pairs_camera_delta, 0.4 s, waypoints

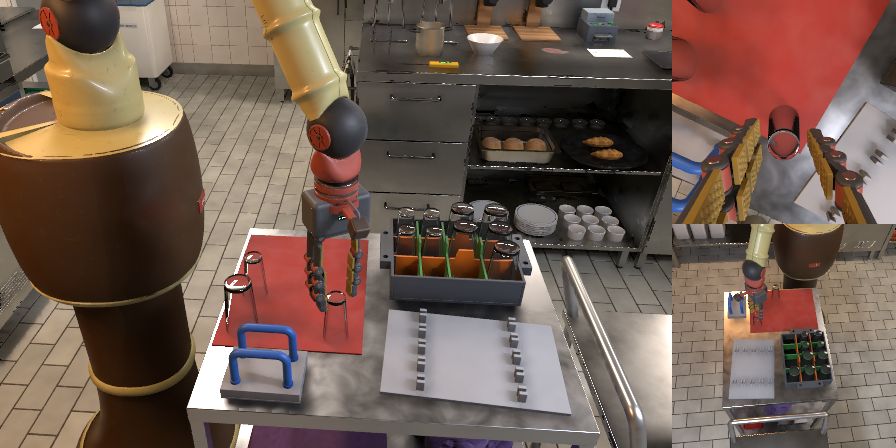R -1 104 939, -1 84 54, 90 -22 36, 46. Base. Camera 699, 0 -84 -54

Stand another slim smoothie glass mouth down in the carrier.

position x=+0 y=+9 z=+5 rotation rx=+0.1 ry=+0.2 rz=-0.4 grip=-19
